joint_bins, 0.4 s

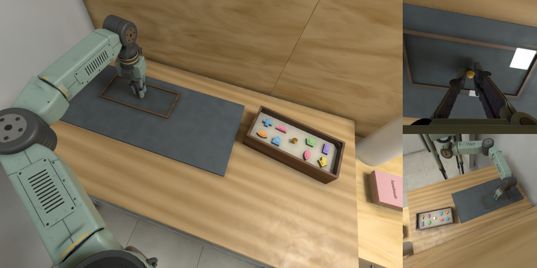R joints -67 99 91 75 81 91 -17, 761 294 40, 0 0 -100, 15 -99 0, 17. Torso joints 617. Base. Camera 321 -78 660, 48 12 -87, 33 -94 5

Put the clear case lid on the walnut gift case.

128 130 120 127 129 136 127 0 128 128 128 128
